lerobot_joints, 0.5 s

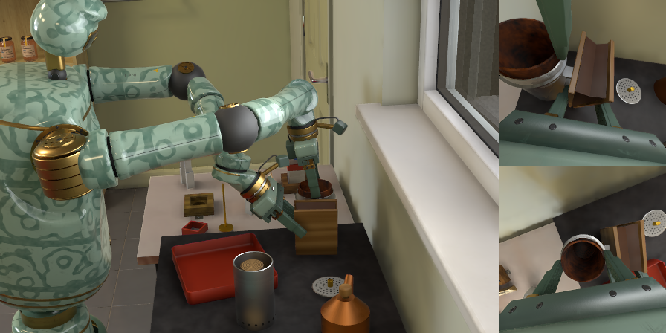R joints 108 7 -104 61 -116 95 -135, 632 -54 142, 16 -7 -98, -33 -94 1, 76. L joints 103 -5 -116 85 -155 68 -104, 571 -120 79, 66 -23 -71, -34 -94 -1, 44. Torso joints 258. Base. Camera 90 -1549 885, 23 89 -40, 96 -27 -5
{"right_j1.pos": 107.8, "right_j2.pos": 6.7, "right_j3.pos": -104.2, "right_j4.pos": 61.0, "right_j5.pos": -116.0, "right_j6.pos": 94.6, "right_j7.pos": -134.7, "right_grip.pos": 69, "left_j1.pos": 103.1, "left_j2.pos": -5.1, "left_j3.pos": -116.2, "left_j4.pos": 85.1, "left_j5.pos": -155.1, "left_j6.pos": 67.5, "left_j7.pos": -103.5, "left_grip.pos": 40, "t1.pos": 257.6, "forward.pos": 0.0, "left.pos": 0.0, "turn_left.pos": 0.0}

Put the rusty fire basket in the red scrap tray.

{"right_j1.pos": 110.1, "right_j2.pos": 6.7, "right_j3.pos": -104.0, "right_j4.pos": 60.8, "right_j5.pos": -115.0, "right_j6.pos": 96.6, "right_j7.pos": -136.2, "right_grip.pos": 60, "left_j1.pos": 102.2, "left_j2.pos": -4.4, "left_j3.pos": -115.4, "left_j4.pos": 84.7, "left_j5.pos": -154.0, "left_j6.pos": 66.0, "left_j7.pos": -103.7, "left_grip.pos": 31, "t1.pos": 257.6, "forward.pos": 0.0, "left.pos": -0.1, "turn_left.pos": 0.0}
